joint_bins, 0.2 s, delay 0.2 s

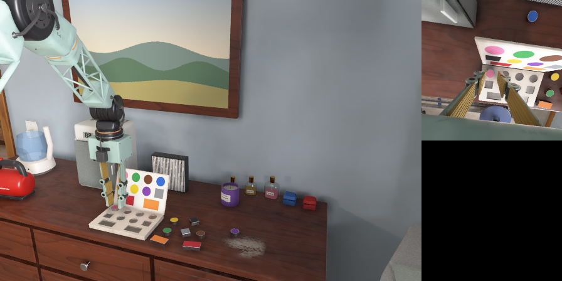R joints -11 49 83 0 47 12, 912 180 57, 0 0 -100, 0 -100 0, 37. Torso joints 149. Camera 13 -477 660, 89 30 -33, 32 -95 1

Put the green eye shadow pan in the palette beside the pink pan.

137 124 136 128 124 119 57 128
